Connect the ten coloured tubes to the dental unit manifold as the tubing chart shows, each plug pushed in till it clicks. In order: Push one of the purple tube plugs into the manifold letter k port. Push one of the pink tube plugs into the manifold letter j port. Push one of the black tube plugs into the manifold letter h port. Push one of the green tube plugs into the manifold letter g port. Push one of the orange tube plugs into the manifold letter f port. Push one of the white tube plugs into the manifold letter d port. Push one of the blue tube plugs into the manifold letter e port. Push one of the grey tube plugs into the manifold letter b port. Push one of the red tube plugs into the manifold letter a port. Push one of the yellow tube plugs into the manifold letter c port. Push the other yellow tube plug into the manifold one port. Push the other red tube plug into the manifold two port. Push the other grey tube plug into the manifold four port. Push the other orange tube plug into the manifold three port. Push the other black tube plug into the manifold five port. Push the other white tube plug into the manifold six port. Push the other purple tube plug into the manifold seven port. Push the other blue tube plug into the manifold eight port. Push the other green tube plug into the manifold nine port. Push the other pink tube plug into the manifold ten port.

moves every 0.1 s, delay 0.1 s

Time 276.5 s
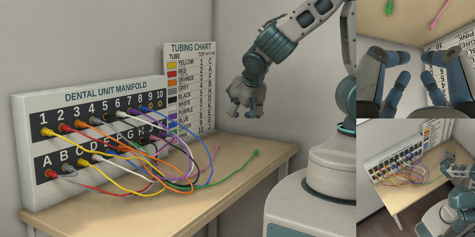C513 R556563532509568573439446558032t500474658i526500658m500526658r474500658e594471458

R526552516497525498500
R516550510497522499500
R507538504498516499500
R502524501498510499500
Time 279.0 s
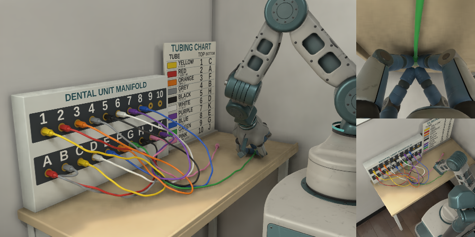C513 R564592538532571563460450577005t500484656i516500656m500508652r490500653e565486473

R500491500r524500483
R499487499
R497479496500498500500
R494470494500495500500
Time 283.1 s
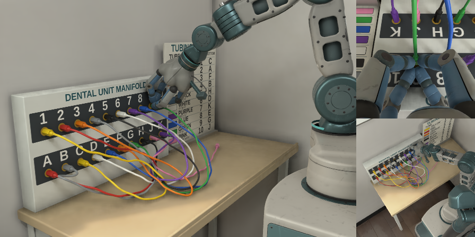C513 R482547516444572541417451473004t500486656i516500656m500509653r490500653e580471466

R491500506506500510500t500519489i470500480m500478485r522500485
R495501503511500515500t500521487i468500478m500476482r525500482
R496499502509499512500
R495498503504499506500
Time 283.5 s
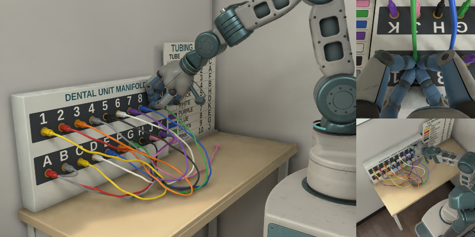C513 R482547517436560547424444468003t500486656i515500656m500508653r491500653e581471465

R494498503502500503500
hold
hold
hold
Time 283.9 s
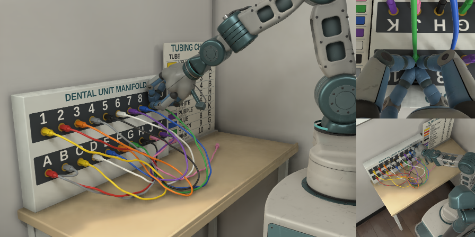C513 R482547517435559548425443467003t500486656i515500656m500508653r491500653e581471465

R496499502t500519489i471500481m500479485r521500485
R498500501t500507495i485500491m500493495r507500495
R499500500t500494500i503500499m500511502r491500502
R501500499t500489502i510500502m500517505r485500505
R503500498t500488502i512500502
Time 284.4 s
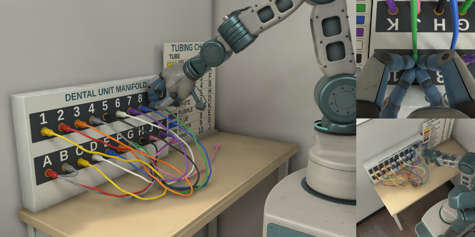C513 R482547517434557548426442467010t500483655i517500655m500512653r488500653e582471465

R504499498t500490503i511500503m500514505r485500505
R507495497t500496501i506500501m500512504r487500504
R514491496500501500500t500501500i501500500m500510503r489500503
R531487500499505500500i498500499m500506501
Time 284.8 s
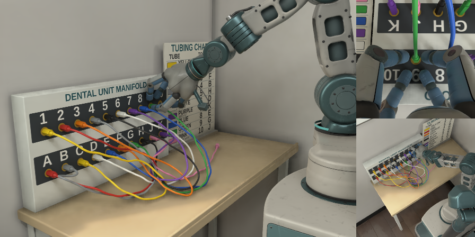C513 R484545515434557548426442466035t500472658i528500658m500526658r473500658e586470463

R545486508498510500500m500499499r501500499
R552491522497517500500t500501500i498500500m500497499r504500499
R553501534496522500500m500496499
R549512542496526500500
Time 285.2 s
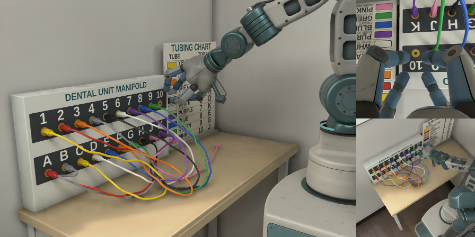C513 R503541521443558558421441482034t500474658i526500657m500527658r472500658e599469460

R546520545496528499500
R540529545495529498500r501500500
R535538542495529498500e462510515
R529547538496529497500
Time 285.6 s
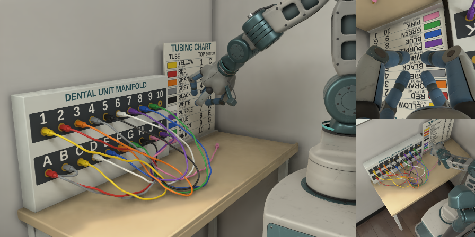C513 R522551540469564571421442518032t500474658i525500658m500526657r474500658e589471464

R524554531496528497500
R514557523496527497500
R508555515496524497500
R504541507497518498500
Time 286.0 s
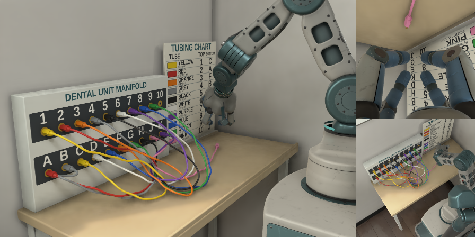C513 R532573552501569572432447551032t500474658i525500658m500526657r474500658e566481475

R501527502498511498500
R500513500499505499500
hold
hold
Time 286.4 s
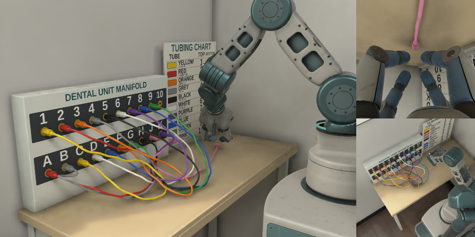C513 R533583553512571570439450562032t500474658i525500658m500526657r474500658e558485478

hold
R500508503
R501516506
R501518507
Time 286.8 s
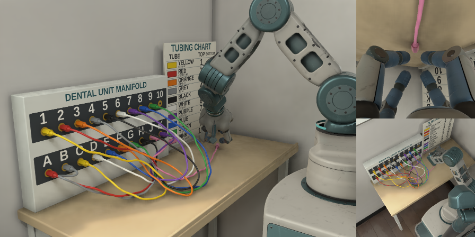C513 R533587554512571569439450562032t500474658i525500658m500526657r474500658e556487480

R501514505t500506500i495500500m500495500r506500500
R501509503
R500506502501500500500t500506500i495500500m500495500r506500500
R500504501t500502500r502500500
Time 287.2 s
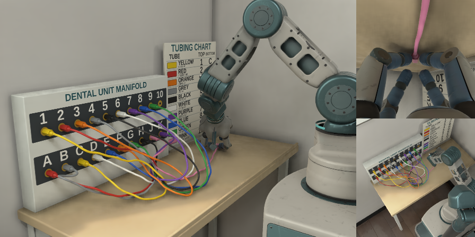C513 R534591556512571570439450562022t500480658i521500658m500521657r480500658e554490482

R500503500t500507497i490500496m500490496r510500496
Rt500514493i480500490m500480490r520500489
R500502500t500516491i476500486m500477487r524500486
R500502500t500514493i479500489m500486492r514500492
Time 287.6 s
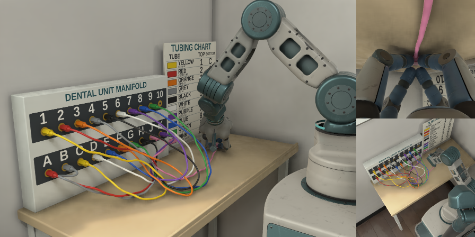C513 R534592555512570570439450561007t500484656i517500656m500510653r491500653e554490482

R500501500t500515492i477500487m500486491r515500491
R500498500t500521488i469500479m500477484r523500484
R500495500t500521487i468500478m500476483r524500482
R501492499t500521487
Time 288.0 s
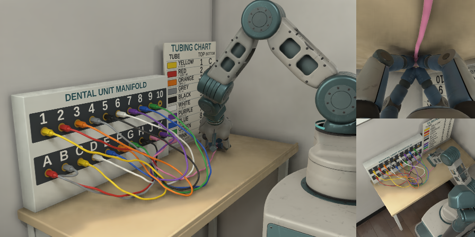C513 R534591555512570570439450561006t500485656i516500656m500509653r492500653e554490482

R501489498
R502481495500498500500
R503472491500495500500t500515492i476500485m500483489r517500489
R504461486500491500500t500509495i484500491m500491494r510500494
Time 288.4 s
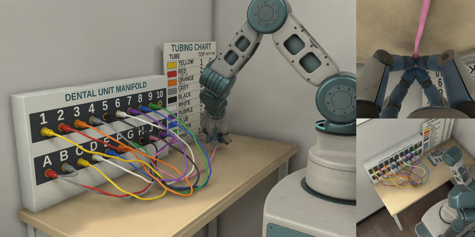C513 R534583553510570570437449559004t500486655i514500655m500509653r492500653e560484478

R503454482500486499500t500508496i486500492m500492495r508500495
R500449478499480499500t500511495i482500490m500488493r512500493
R497448474499476500500t500514493i479500487m500484490r516500490
R493450470500473500500t500516491i476500484m500481487r519500487
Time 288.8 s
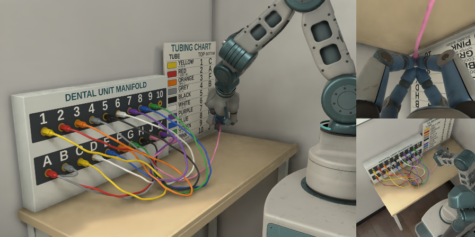C513 R533560543488570570422450537005t500486656i515500656m500510653r491500653e582472467

R488453467500471500500t500518489i472500481m500479485r521500485
R480459465500471500500t500520487i470500478m500476482r524500482
R472465465500471500500
R462476466499471500500
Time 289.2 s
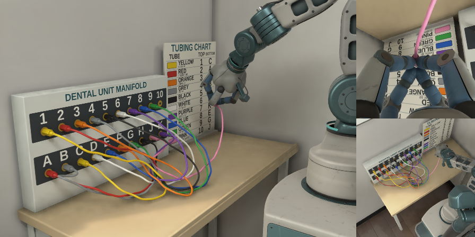C513 R525545530464570561414450506005t500486655i515500656m500509653r492500653e604469458

R454486470499473500500
R450498478500477500500
R450507487500482500500
R456511497499487500500
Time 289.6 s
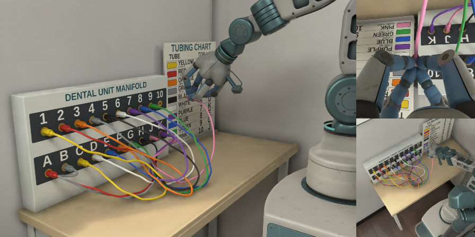C513 R505543520446570546416450478005t500486655i515500656m500509653r492500653e599469460

R466512503499492500500
R478510504500496501500
R487506503
R494503502
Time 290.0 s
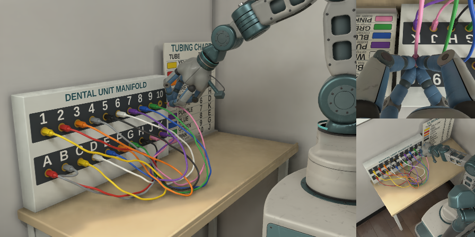C513 R495547521443571542418450472005t500486655i515500656m500509653r492500653e590470464

R498501501t500515491i476500484m500483488r517500488
Rt500510495i484500491m500491495r509500495
Rt500508496i487500493m500494496r506500496
hold
R499500502
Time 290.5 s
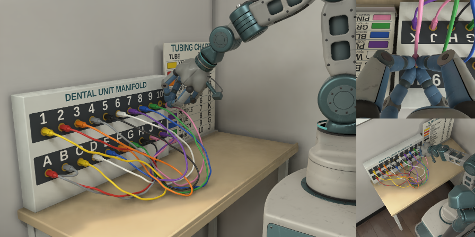C513 R494547521442570542418450472006t500486656i515500656m500511653r491500653e589470464

R498500504
R496500505
R496500504
R496500503
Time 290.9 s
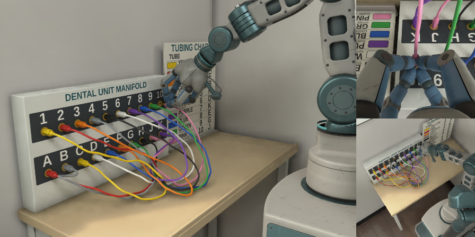C513 R493547523442570542418450472006t500486656i515500656m500511653r491500653e588470465

R496500503
R495499503
R495498503
R494497503
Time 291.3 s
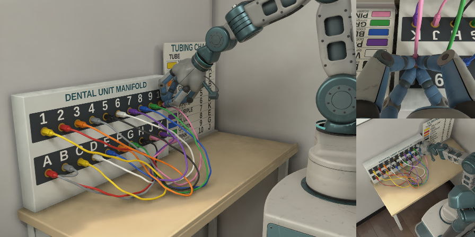C513 R491547524443571541418450472006t500486656i515500656m500511653r491500653e586470466

R493496504t500509495i485500492m500491495r509500495
R491497506t500512494i482500489m500487493r513500493
R490499507t500514492i478500486m500484490r516500490
R491499506502500503500t500516491i475500484m500481488r519500488e497505503
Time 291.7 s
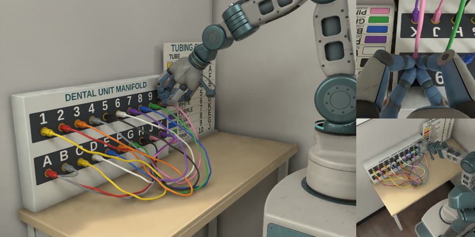C513 R489546525443571541418450472006t500485656i515500656m500510653r491500653e584471467

R492499504506500508500t500518489i472500481m500478485r521500485
R496499502507500509500t500520487i469500478m500476482r524500482
R496499502504500506500
Rm500476483
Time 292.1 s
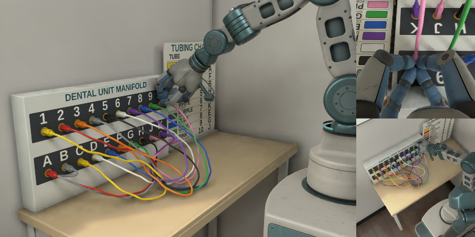C513 R489547526438564545421446469005t500485655i515500656m500509653r492500653e585472467

R495498503501500502500
hold
R495498503502500503500
R495498503505500508500
R495498502508500512500
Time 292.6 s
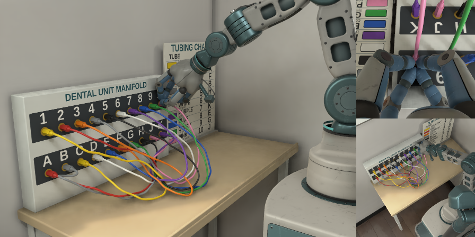C513 R489547526437563546422445469005t500485655i515500656m500509653r492500653e586472466

R495498503507500510500
hold
hold
hold
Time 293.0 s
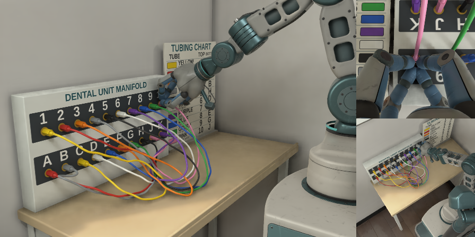C513 R489547526432555549427441466005t500485655i515500656m500509653r492500653e586472466

R496499502t500518489i472500481m500479485r520500485
R498500501t500507495i486500491m500493495r506500495
R500500500t500494501i504500500m500510503r489500503
R501500499t500490502i511500502m500516505r483500505
R503501498t500489503i512500503
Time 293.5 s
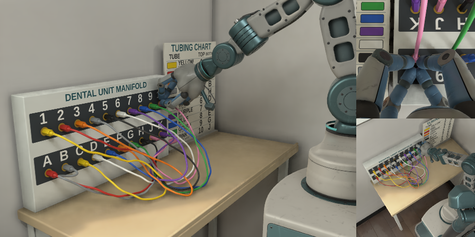C513 R489546525431553550428440465017t500480656i518500656m500516655r484500655e587472465

R505500497t500491502i511500502r490500503
R507495495t500496501i505500501m500507502r493500502
R511488492t500501500i501500500
R517472488i498500499m500501500r499500500
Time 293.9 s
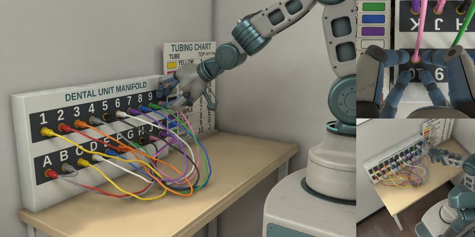C513 R491545524431553550428440465034t500472658i528500658m500526657r474500658e591471463

R522458484i498500500
R526452482m500499500
R526456481
R523472484
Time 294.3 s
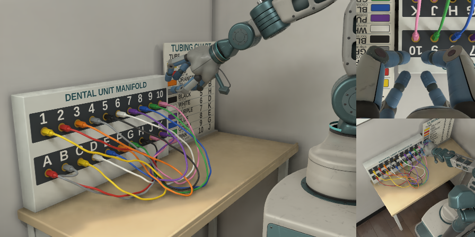C513 R502526516431552550429440465032t500474658i526500658m500526658r474500657e609469455

R517488488
R509497493
hold
hold
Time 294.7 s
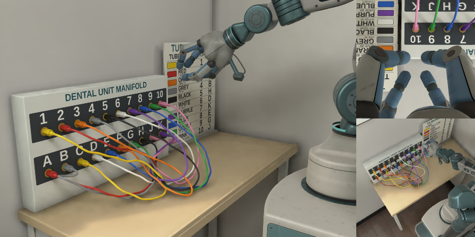C513 R507523512431552550428440465032t500474658i526500658m500526658r474500657e616470453

hold
hold
hold
hold
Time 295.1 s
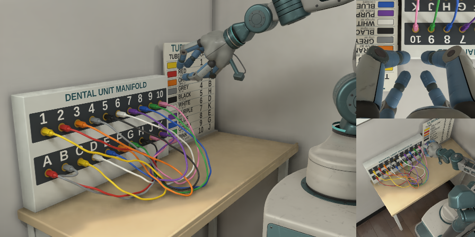C513 R507523512431553550428440465032t500474658i526500658m500526658r474500657e616470453

hold
hold
hold
hold
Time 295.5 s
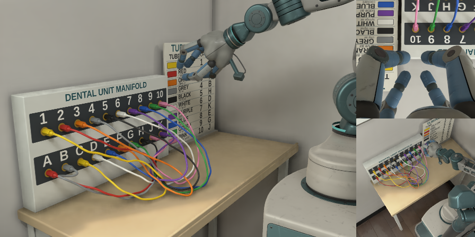C513 R507523512431553550428440465032t500474658i526500658m500526658r474500657e616470453

done
